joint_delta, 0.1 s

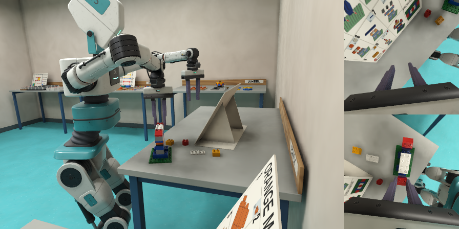R joints 113 39 -108 122 -76 78 -11, 363 -137 135, 0 0 -100, -100 1 0, 30. L joints 104 32 -96 74 -79 94 -24, 550 200 188, 0 0 -100, -91 -41 0, 48. Torso joints 332. Base. Camera 424 -1183 411, 0 97 -22, 100 -1 -5

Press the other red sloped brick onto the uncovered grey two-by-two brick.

R501500501500500501500518 L501500500500500501500500 B500500500
